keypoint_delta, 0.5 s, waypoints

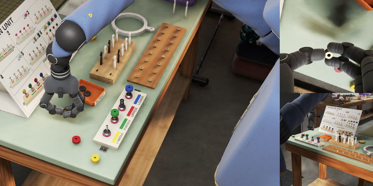R -190 1151 1088, 0 100 0, 100 0 4, 0, tips 0 -13 158, 15 11 160, -15 8 159. Base. Camera 2071, 4 69 72, 100 -6 0

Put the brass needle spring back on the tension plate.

R566457470500501499500501499t500502499i500497498m500499499 B500500500
